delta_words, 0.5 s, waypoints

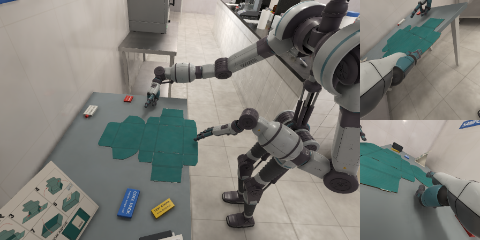R -135 798 1114, -9 93 -36, -36 -36 -86, 0, tips 45 96 118, 37 177 119, 8 50 80. L 279 771 754, 9 100 -3, 96 -9 -28, 35, tips 73 -128 92, 37 -177 120, 7 -190 126. Base. Camera 1575, 5 63 78, 100 -8 0

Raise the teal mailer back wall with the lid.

R left 23 down 4 near 2 tipnear 3 ccw 6 tipleft 3t500500501i500500500m500500500 L right 0 tipaway 0 close 1t500500500m500500500 B500500500
